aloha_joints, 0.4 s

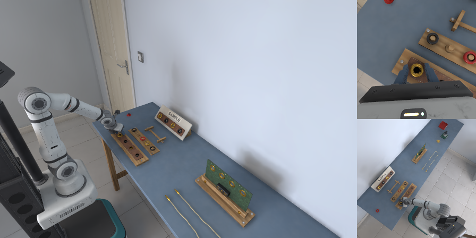R joints -11 -5 139 30 21 132, 439 118 42, 40 26 -88, 56 -83 1, 43. Torso joints 318. Base. Camera 80 -942 883, 53 64 -56, 78 -63 2
[-0.200, -0.079, 2.425, 0.515, 0.375, 2.302, 0.39, 0.318, 0.000, 0.000, 0.000]

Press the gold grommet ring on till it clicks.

[-0.200, -0.087, 2.418, 0.496, 0.388, 2.322, 0.39, 0.318, 0.000, 0.000, 0.000]
